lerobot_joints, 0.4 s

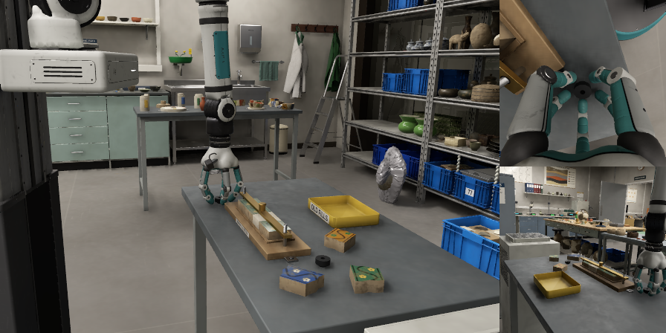R joints -37 59 117 -2 5 -72, 377 237 17, 0 -1 -100, -36 93 -1, 44, tips 0 -30 146, 28 -9 147, 18 24 146, -17 24 147, -29 -9 147. Torso joints 851. Base. Camera 406 -988 397, 4 97 -23, 100 -4 2
{"j1.pos": -36.8, "j2.pos": 58.6, "j3.pos": 116.6, "j4.pos": -2.1, "j5.pos": 5.0, "j6.pos": -72.1, "grip.pos": 28, "thumb_x.pos": 0.0, "thumb_y.pos": -29.8, "thumb_z.pos": 146.5, "index_x.pos": 28.1, "index_y.pos": -9.1, "index_z.pos": 146.6, "middle_x.pos": 17.6, "middle_y.pos": 24.4, "middle_z.pos": 146.3, "ring_x.pos": -17.3, "ring_y.pos": 23.9, "ring_z.pos": 146.8, "little_x.pos": -28.6, "little_y.pos": -9.1, "little_z.pos": 146.5, "t1.pos": 851.5, "forward.pos": 0.0, "left.pos": 0.0, "turn_left.pos": 0.0}

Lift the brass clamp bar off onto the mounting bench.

{"j1.pos": -32.8, "j2.pos": 47.7, "j3.pos": 123.0, "j4.pos": 0.5, "j5.pos": 9.2, "j6.pos": -56.0, "grip.pos": 22, "thumb_x.pos": 0.0, "thumb_y.pos": -24.0, "thumb_z.pos": 145.0, "index_x.pos": 21.1, "index_y.pos": -6.5, "index_z.pos": 144.7, "middle_x.pos": 13.8, "middle_y.pos": 19.1, "middle_z.pos": 144.4, "ring_x.pos": -12.6, "ring_y.pos": 17.3, "ring_z.pos": 144.9, "little_x.pos": -21.2, "little_y.pos": -7.0, "little_z.pos": 144.6, "t1.pos": 851.4, "forward.pos": 0.0, "left.pos": 0.0, "turn_left.pos": 0.0}
